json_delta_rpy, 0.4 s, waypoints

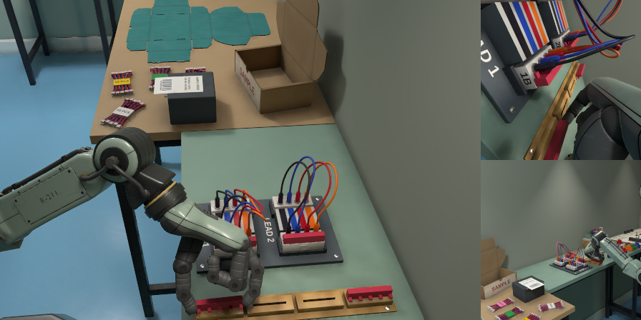R 527 -127 28, 0 -60 -80, 100 0 0, 42, tips 20 13 145, 19 96 143, 8 52 78, -13 50 70. Base. Camera 516 -525 633, 8 77 -64, 100 -9 1

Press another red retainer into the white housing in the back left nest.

{"arm": {"position": {"x": 0.0, "y": -0.1, "z": 10.2}, "grip": 0.23, "thumb": {"thumb_x": 0.8, "thumb_y": 15.5, "thumb_z": -1.6}, "index": {"index_x": 1.5, "index_y": -13.2, "index_z": -2.3}, "middle": {"middle_x": 0.0, "middle_y": 1.4, "middle_z": -1.9}, "ring": {"ring_x": 0.0, "ring_y": 0.9, "ring_z": -2.4}}, "base": {"forward": -0.2, "left": 0.0, "turn_left": 0.0}}
